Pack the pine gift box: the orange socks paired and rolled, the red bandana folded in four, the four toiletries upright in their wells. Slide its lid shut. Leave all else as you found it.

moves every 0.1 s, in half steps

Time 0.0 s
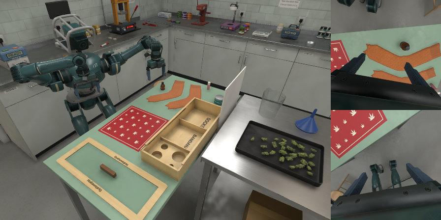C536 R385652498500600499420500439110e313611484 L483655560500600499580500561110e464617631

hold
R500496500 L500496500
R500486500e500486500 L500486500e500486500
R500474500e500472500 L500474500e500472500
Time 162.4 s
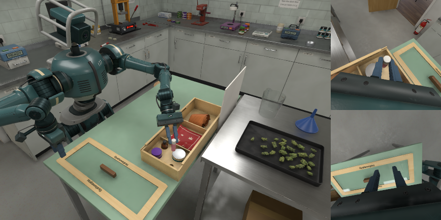C536 R392650385500600500419500558037e319611382 L506654400516565426402500479018e493623517

L478544453498508500500
L488550474500504498500
L496548491500502498500
L500536498
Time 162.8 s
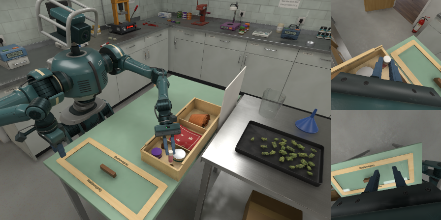C536 R392650385500600500419500558037e319611382 L504664395514565425402500482018e489628511

L500522502
hold
hold
hold
L504504497
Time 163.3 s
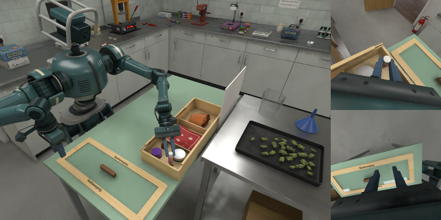C536 R392650385500600500419500558037e319611382 L504666395514565425402500482018e489630511

L507510494500500502500
L505512495
L502512500
L500512500
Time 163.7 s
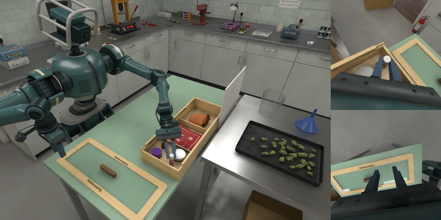C536 R392650385500600500419500558037e319611382 L505668394513565425402499482018e488631510

L500514500
L500518500
L500522500
L500524500
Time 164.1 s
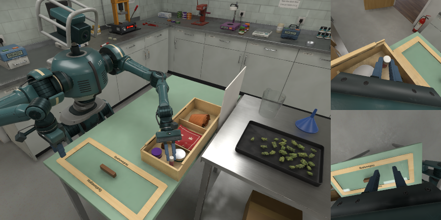C536 R392650385500600500419500558037e319611382 L505672394513565425402499482018e487633510

L498524500
L498518500
L500510500
L500506500
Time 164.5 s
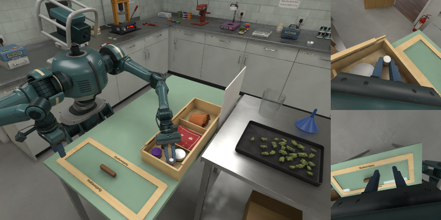C536 R392650385500600500419500558037e319611382 L505676394513565425402499482018e487635509

hold
L500500500
hold
R502502498502500500540 L500500500500500500510
R514508491505500495540 L500500500500500500507
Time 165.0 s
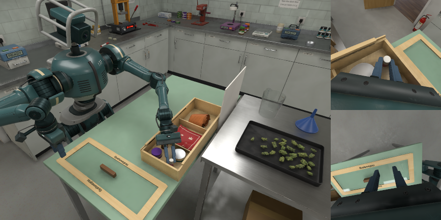C536 R392650385500600500419500558041e319611382 L505676394513565425402499482023e487635509

R532516479513500491540 L500498500
R556530464521500485540 L500482500
R574540452527500480540 L502462500
R579544447528500478540 L502438502502500500500
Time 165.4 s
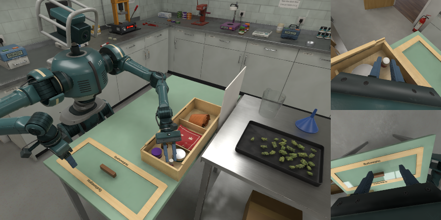C536 R403655378510598515418500558077e324610380 L505672394513565425402499482025e487633510

R577544447528500478533 L500426512504502499500
R559534459521500481500 L498436547508508500500
R539522473512500487500 L497456586516514499500
R520508488 L495474613520520500500
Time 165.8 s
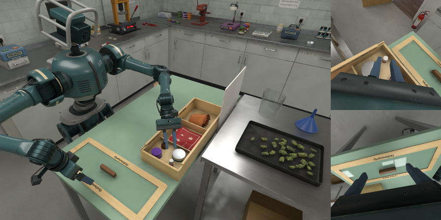C536 R416663369522593531418500557110e334611376 L504659404510570429401501487025e492625518

L493488624524522499500
L494496628524522499500
R498500500500500500500 L494494628524522499500
L494494628526522499500e511474583
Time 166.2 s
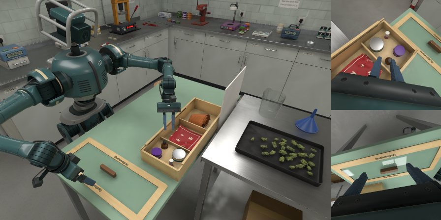C536 R417663369522592531418500557110e334611376 L502656431500581441400503503025e497622538

L494494628526524499500e505474585
L496494629524522499500
L496494629524522497500
L496492629524522497500
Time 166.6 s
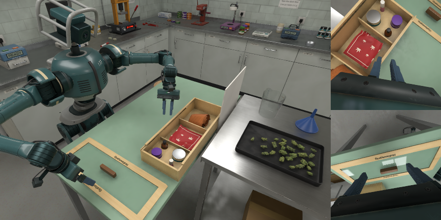C536 R417663369522592531418500557110e334611376 L501655459494590457402503520025e497617556

L496492629524520495500
L496492629524520495500
L498492629523520493500
L498492629521522494500
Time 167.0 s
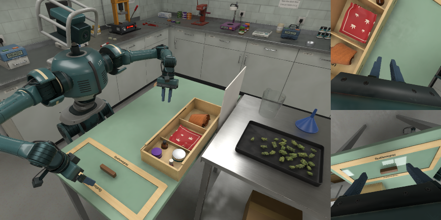C536 R417663369522592531418500557110e334611376 L499653487493596474406503535025e492614574

L498492629521520494500
L500490631521520492500
L500490627521520492500
L499490616519518492500
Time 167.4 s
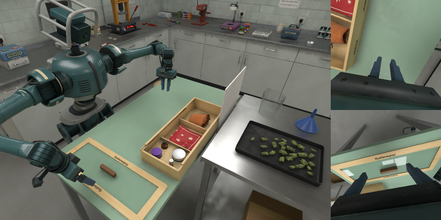C536 R417663369522592531418500557110e334611376 L498651515496599489413502548025e482613591

L499492602517516494500
L500496578513512495500
L500498551509508496500
L501498524
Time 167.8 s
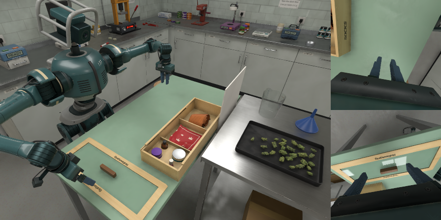C536 R417663369522592531418500557110e334611376 L498649532500600498417501556025e473613601

hold
hold
L500500500
B500501500
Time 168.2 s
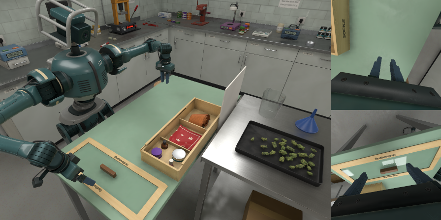C536 R417663369522592531418500557110e334611376 L498649533500600499418500557025e473613601

B500504500
B500511501
B500519501
B500526501
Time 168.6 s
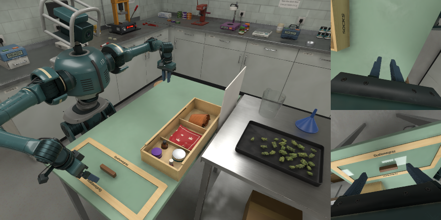C536 R420663373522592531418500557110e337611380 L501649538500600499417500556025e476613605

B501530502
B501531502
B500531502
B500528501
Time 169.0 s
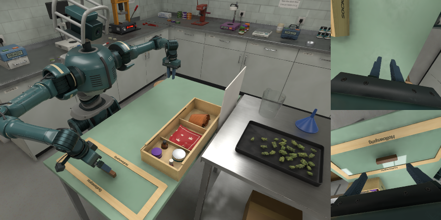C536 R429663385522592531418500557110e345611390 L509649549500600499417500556025e483613616

R500500500 B500524501
B500517501
B500510501
hold
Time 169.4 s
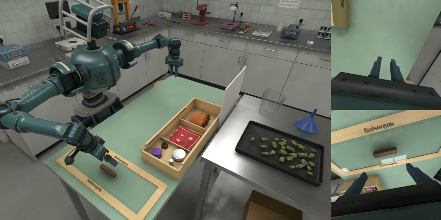C536 R434663390522592531418500557110e351611397 L513649555500600499417500556025e487613623

hold
hold
hold
hold
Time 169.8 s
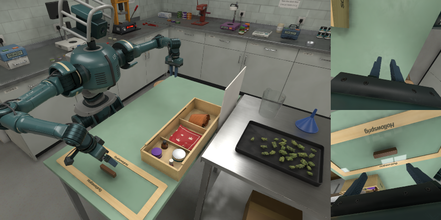C536 R433663390522592531418500557110e351611397 L512649555500600499417500556025e487613623

hold
hold
R498514500
R498530500
R496544501
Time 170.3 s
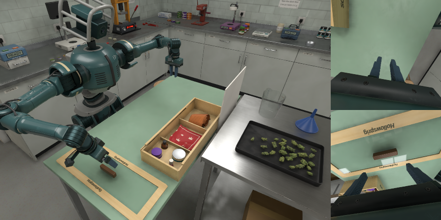C536 R433666390522592531418500557110e350612397 L512649555500600499417500556025e487613623

R496552501
R494556501
R496556501
R498552500500502502500
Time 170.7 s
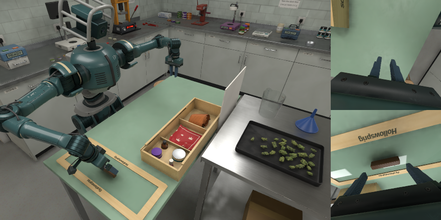C536 R432678390522592532418500557110e350615397 L512649555500600499417500556025e487613623

R498548500
R498538500500500500500
R500528500
R500516500
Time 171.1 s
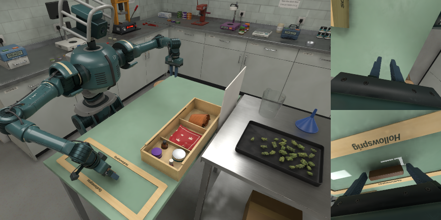C536 R432687390521592532418500557110e352617396 L512649555500600499417500556025e487613623

hold
hold
hold
R500504500500500500472
hold
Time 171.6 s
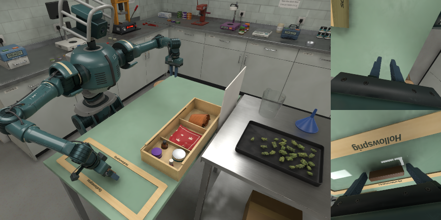C536 R432687390522592532418500557106e352617396 L512649555500600499417500556025e487613623

hold
hold
hold
hold
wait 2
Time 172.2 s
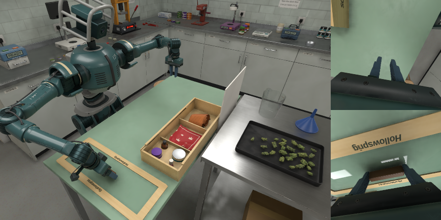C536 R432687390522592532418500557090e352617396 L512649555500600499417500556025e487613623

R500488502
R500468500
R503442495500504500500
R504426489502510500500
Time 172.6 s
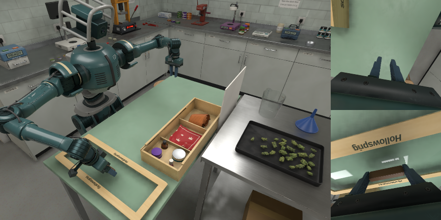C536 R432679390522592531419500559090e351616396 L512649555500600499417500556025e487613623

R508422478502520500500
R511426465500532500500e496478503
R513436456498540500500
R515448452498544498500
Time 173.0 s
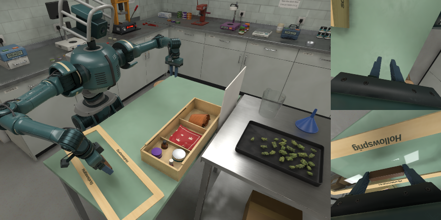C536 R435664382529593524437499578090e350612397 L512649555500600499417500556025e487613623

R516470450500546498500
R518488447500548500500
R518496447500548500500
R518498447498548500500
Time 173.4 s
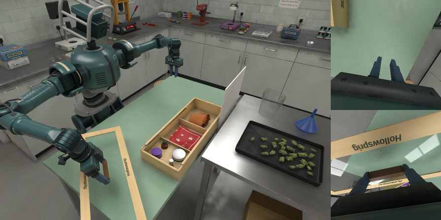C536 R439662370536593512470499595090e351611396 L512649555500600499417500556025e487613623

R516498448498546500500
R516498448500546498500
R516498448500548498500
R516498448498548500500e522488498
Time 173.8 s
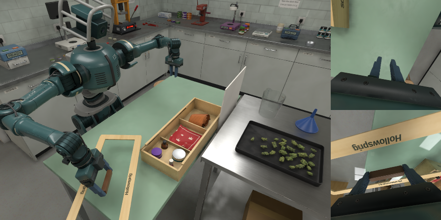C536 R442662359538592497507500600090e355610396 L512649555500600499417500556025e487613623

R516498450498548500500
R516496448498548500500
R517500443500546500500
R520502437500544500500
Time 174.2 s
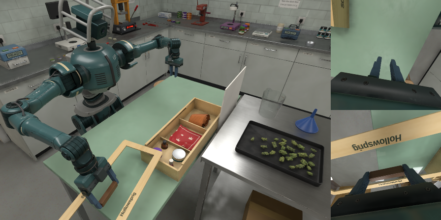C536 R446662346534593484542500591090e363608395 L512649555500600499417500556025e487614623

R520510439498536500500
R518516447498524500500
R508524468498512500500
R503526487498504498500
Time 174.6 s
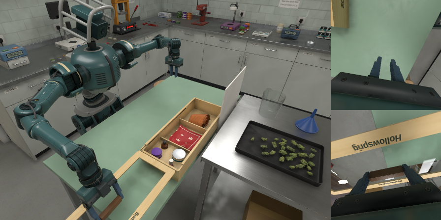C536 R450667337530593478557501582090e373610394 L512649555500600499417500556025e487614623

R500518498
hold
hold
hold
R504494511
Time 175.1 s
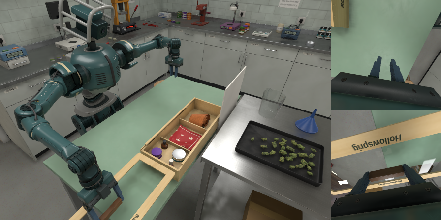C536 R450668337531592478557501582090e374611394 L512649555500600499417500556025e487614623

R510490520500502500500
R513492524
R515496523
R512500518498498500500
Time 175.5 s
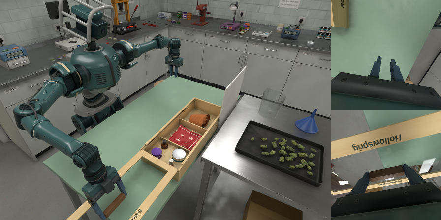C536 R452668341530593477558501582090e373610394 L512649555500600499417500556025e487614623

R509500513496498503500
R509500513495500503500
R512500518
R514502520
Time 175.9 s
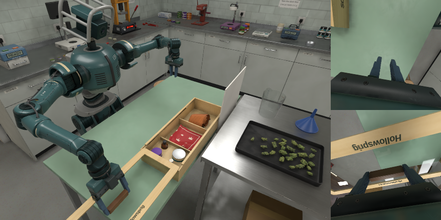C536 R455668345530592476557502582090e373609394 L512649555500600499417500556025e487614623

R514502520
R514500520
R514500520
R514500520
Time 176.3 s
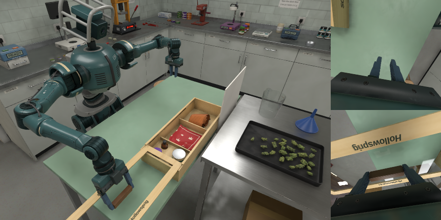C536 R458668349530592476557502582090e374609394 L512649555500600499417500556025e487614623

R511500516
hold
R502500502
hold
hold
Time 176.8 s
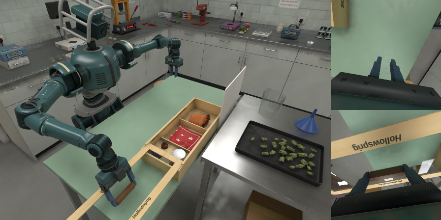C536 R459668352531592476557502582090e375609395 L512649555500600499417500556025e487614623

R508500511496500503500
R517500521498500502500e513488501
R523500534500498502500
R528498539500498500500
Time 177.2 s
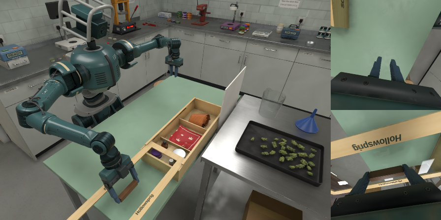C536 R462668356531592477557502582090e376608395 L512649555500600499417500556025e487613623

R532500545
R534498548500498502500
R535498550
R534498548
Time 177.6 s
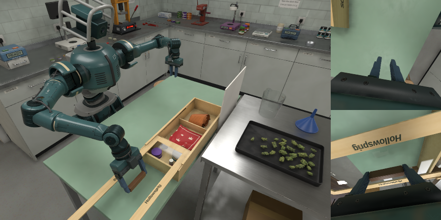C536 R470668366531592477557501582090e381607395 L512649555500600499417500556025e487613623

R528498539
R521498530
R510498518
hold
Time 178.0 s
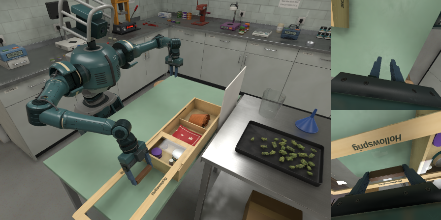C536 R474668373531592477557501582090e384606396 L512649555500600499417500556025e487613623

hold
R510500516500500500510
R523498534500500500508
R538498554
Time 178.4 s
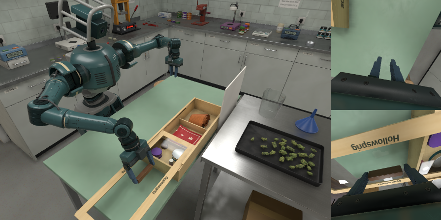C536 R476668376531592477558501582099e386606396 L512649555500600499417500556025e487613623

R549500570e548488513
R555500579
R557500580
R557500578
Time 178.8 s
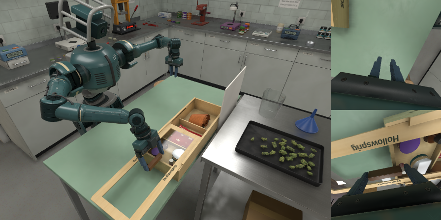C536 R487668391531592477558502582099e397604400 L512649555500600499417500556025e487613623

R555502577
R555502577
R555500577
R555500577
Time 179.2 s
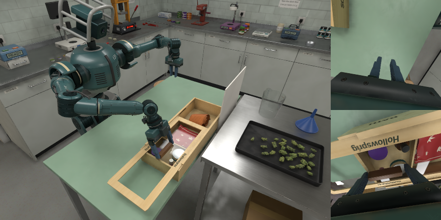C536 R498668407530592477558502582099e410604406 L512649555500600499417500556025e487613623

R555500577e561496540
R555500577e560496545
R555498577e557500548
R555500577502500500500e560506553
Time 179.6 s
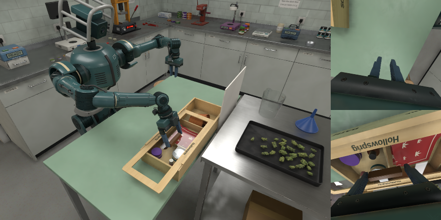C536 R510668423530592477558502582099e422604416 L512649555500600499417500556025e487613623

R555500577
R554500575
R551500571
R543500559
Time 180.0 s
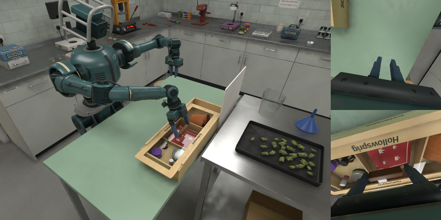C536 R521668439530593477558501582099e434606429 L512649555500600499417500556025e487613623

R532500545
R523500532
R517500525
R515500521
